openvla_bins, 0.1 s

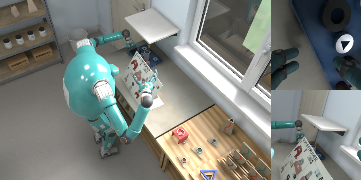R 66 -100 1652, -1 -73 68, 96 -20 -20, 126, tips 0 -75 146, 12 74 147, -12 74 147. L -12 -351 2347, 30 61 73, 95 -29 -14, 52, tips 0 35 146, 12 -34 146, -12 -34 146. Base. Camera 1665, 1 -63 -78

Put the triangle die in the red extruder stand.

128 128 128 128 128 128 255 128 128 128 128 128 128 128 128 128 138 128 132 132 121 129 106 128 128 128 128 128 128 128 128 128 128 128 128
